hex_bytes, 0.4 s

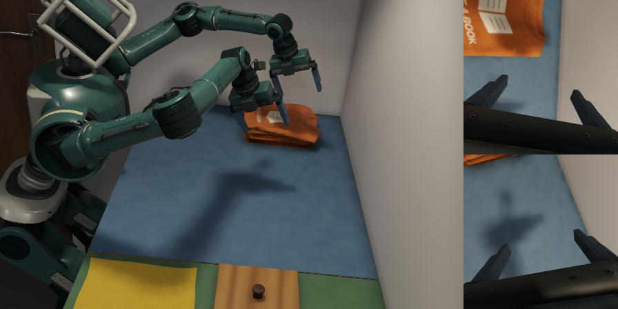R 143 692 1324, 46 88 12, 86 -41 -30, 110. L 254 675 1524, 41 91 4, 88 -38 -30, 110. Base. Camera 1708, 4 51 86, 100 -8 0

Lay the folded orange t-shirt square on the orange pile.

8008008008008008000008028047FA8008008000007EF7FB80A
